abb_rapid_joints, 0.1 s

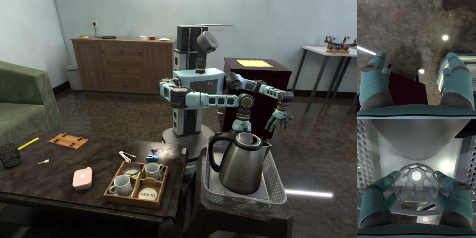R joints 99 10 -92 74 -97 92 2, 553 -24 561, 22 -12 -97, -49 -87 0, 62, tips 19 -39 131, 19 39 131, -19 38 131, -19 -37 131. L joints -28 71 32 117 76 -99 106, 354 446 463, 0 0 -100, 0 -100 0, 112, tips 19 66 131, 19 -66 131, -19 -66 131, -19 66 131. Torso joints 232. Base. Camera 1157 -583 1117, -82 33 -47, 36 93 2
T_ROB_R: MoveAbsJ [98.7,10.1,-92.0,73.6,-96.5,92.5,2.0], vmax, fine, tool0;
T_ROB_R: g_MoveTo 61.9;
T_ROB_R: Set_thumb [19.2,-38.7,131.0];
T_ROB_R: Set_index [18.6,39.4,131.2];
T_ROB_R: Set_middle [-18.6,37.7,131.2];
T_ROB_R: Set_ring [-18.6,-37.4,131.4];
T_ROB_L: MoveAbsJ [-28.2,70.7,31.8,116.6,75.7,-99.4,105.6], vmax, fine, tool0;
T_ROB_L: g_MoveTo 111.7;
T_ROB_L: Set_thumb [18.6,66.1,131.0];
T_ROB_L: Set_index [18.6,-66.1,131.0];
T_ROB_L: Set_middle [-18.6,-66.1,131.0];
T_ROB_L: Set_ring [-18.6,66.1,131.0];
Set_torso [232.4];
Set_base [0.0,0.0,0.0];

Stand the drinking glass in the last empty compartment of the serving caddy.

T_ROB_R: MoveAbsJ [102.1,9.5,-89.8,71.7,-94.4,96.0,0.3], vmax, fine, tool0;
T_ROB_R: g_MoveTo 47.3;
T_ROB_R: Set_thumb [19.0,-27.7,130.1];
T_ROB_R: Set_index [18.6,21.4,129.2];
T_ROB_R: Set_middle [-18.6,21.7,129.1];
T_ROB_R: Set_ring [-18.6,-20.8,129.3];
T_ROB_L: MoveAbsJ [-28.2,70.7,31.9,116.6,75.7,-99.4,105.6], vmax, fine, tool0;
Set_base [0.0,-0.2,0.0];
